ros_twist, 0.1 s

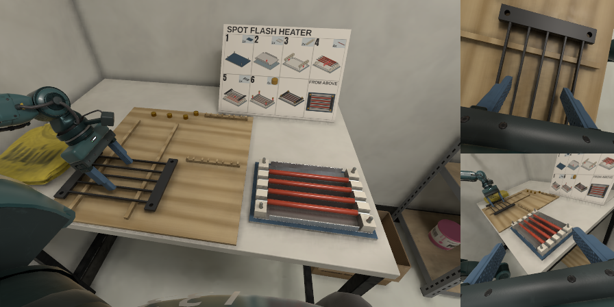R 436 -244 196, 29 91 -31, 95 -30 0, 110. L 336 460 42, 12 -39 -91, -96 -29 -1, 79. Base. Camera 104 36 471, 66 31 -68, 43 -90 0

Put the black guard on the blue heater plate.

right_twist: {linear: {x: 0.000, y: 0.000, z: 0.000}, angular: {x: 0.00, y: 0.00, z: 0.00}}
right_gripper: {position: 0.110}
left_twist: {linear: {x: 0.006, y: 0.005, z: -0.007}, angular: {x: 0.00, y: 0.00, z: 0.00}}
left_gripper: {position: 0.079}
cmd_vel: {linear: {x: 0.000, y: 0.000}, angular: {z: 0.00}}
